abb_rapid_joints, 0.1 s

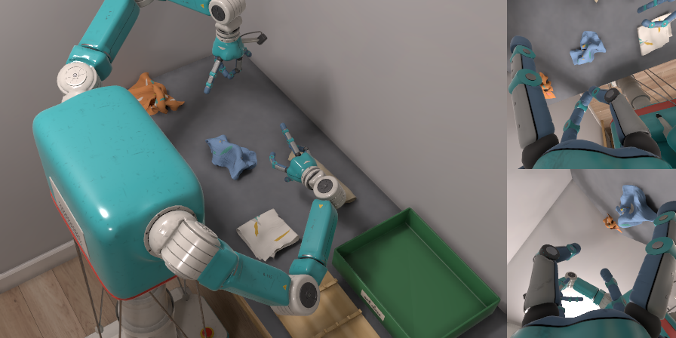R joints 37 27 -32 89 -72 54 25, 475 -8 180, 3 98 -19, -100 3 0, 46, tips 0 -30 124, 96 0 109, 0 29 123, -92 0 112. L joints 105 59 -72 105 -66 96 2, 411 168 359, 0 -1 -100, 36 -93 1, 0, tips 0 4 123, 92 0 112, 0 -7 123, -93 0 111. Torso joints 433. Base. Camera -270 -937 1484, 37 53 -76, 83 -55 2
T_ROB_R: MoveAbsJ [36.7,26.9,-32.2,89.3,-72.4,53.8,25.2], vmax, fine, tool0;
T_ROB_R: g_MoveTo 45.7;
T_ROB_R: Set_thumb [0.0,-29.8,123.7];
T_ROB_R: Set_index [95.9,0.0,108.6];
T_ROB_R: Set_middle [0.0,29.3,123.2];
T_ROB_R: Set_ring [-92.2,0.0,112.0];
T_ROB_L: MoveAbsJ [104.7,58.5,-72.4,105.4,-66.3,95.5,2.2], vmax, fine, tool0;
T_ROB_L: g_MoveTo 0.0;
T_ROB_L: Set_thumb [0.0,3.8,123.3];
T_ROB_L: Set_index [91.9,0.0,112.2];
T_ROB_L: Set_middle [0.0,-6.9,122.9];
T_ROB_L: Set_ring [-93.1,0.0,111.0];
Set_torso [433.3];
Set_base [0.0,0.0,0.0];

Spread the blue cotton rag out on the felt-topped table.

T_ROB_R: MoveAbsJ [38.8,28.4,-34.3,90.5,-75.1,53.2,29.3], vmax, fine, tool0;
T_ROB_R: g_MoveTo 59.7;
T_ROB_R: Set_thumb [0.0,-36.7,123.6];
T_ROB_R: Set_index [95.9,0.0,108.5];
T_ROB_R: Set_middle [0.0,36.7,123.1];
T_ROB_R: Set_ring [-95.9,0.0,108.5];
T_ROB_L: MoveAbsJ [103.9,59.1,-73.1,105.7,-67.1,94.6,4.4], vmax, fine, tool0;
T_ROB_L: g_MoveTo 43.4;
T_ROB_L: Set_thumb [0.0,30.8,124.3];
T_ROB_L: Set_index [95.8,0.0,108.2];
T_ROB_L: Set_middle [0.0,-33.9,123.9];
T_ROB_L: Set_ring [-96.1,0.0,109.0];
Set_base [0.2,0.0,0.0];
